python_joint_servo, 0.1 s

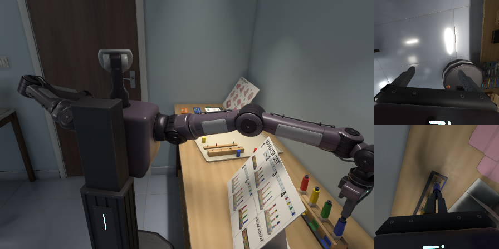R joints 33 118 -120 32 -36 81 -2, -121 -822 157, 2 2 -100, -69 73 0, 5. L joints -35 116 18 114 -64 12 128, 404 380 3, 0 0 -100, 0 -100 0, 110. Torso joints 580. Base. Camera -757 -399 706, 90 14 -41, 17 -99 2
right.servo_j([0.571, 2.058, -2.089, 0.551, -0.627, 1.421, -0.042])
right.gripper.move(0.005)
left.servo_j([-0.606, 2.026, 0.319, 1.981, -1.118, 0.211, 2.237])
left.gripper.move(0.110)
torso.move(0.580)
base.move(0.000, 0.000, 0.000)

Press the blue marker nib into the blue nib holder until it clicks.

right.servo_j([0.582, 2.054, -2.092, 0.556, -0.627, 1.406, -0.042])
right.gripper.move(0.000)
